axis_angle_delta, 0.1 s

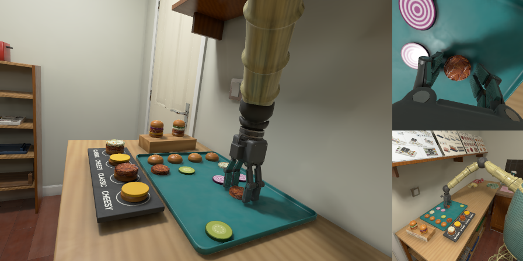R 837 -167 24, 0 0 -100, -6 -100 0, 71. Base. Camera 415 -539 285, 54 81 -21, 84 -53 14

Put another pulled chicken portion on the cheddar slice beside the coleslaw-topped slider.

position: 0.0 0.0 0.0; gripper: 4.9
base: 0.0 0.0 0.0
